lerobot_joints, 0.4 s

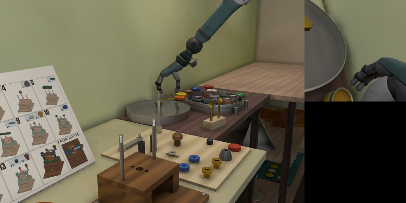R joints -16 78 61 4 -13, 746 199 929, 6 -13 -99, 90 44 -1, 56, tips 15 12 125, 24 82 125, 6 82 125. Torso joints 864. Base. Camera 160 1484 1250, 45 -86 -26, -89 -46 -1
{"j1.pos": -15.6, "j2.pos": 78.2, "j3.pos": 60.8, "j4.pos": 3.6, "j5.pos": -13.3, "grip.pos": 58, "thumb_x.pos": 14.8, "thumb_y.pos": 11.5, "thumb_z.pos": 124.5, "index_x.pos": 24.2, "index_y.pos": 82.3, "index_z.pos": 125.5, "middle_x.pos": 6.4, "middle_y.pos": 82.4, "middle_z.pos": 125.4, "t1.pos": 864.2, "forward.pos": 0.0, "left.pos": 0.0, "turn_left.pos": 0.0}

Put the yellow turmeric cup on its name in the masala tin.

{"j1.pos": -15.6, "j2.pos": 79.4, "j3.pos": 60.1, "j4.pos": 2.9, "j5.pos": -13.2, "grip.pos": 62, "thumb_x.pos": 14.8, "thumb_y.pos": 9.5, "thumb_z.pos": 124.5, "index_x.pos": 24.2, "index_y.pos": 84.3, "index_z.pos": 125.5, "middle_x.pos": 6.4, "middle_y.pos": 84.4, "middle_z.pos": 125.4, "t1.pos": 864.2, "forward.pos": -0.1, "left.pos": 0.0, "turn_left.pos": 0.0}
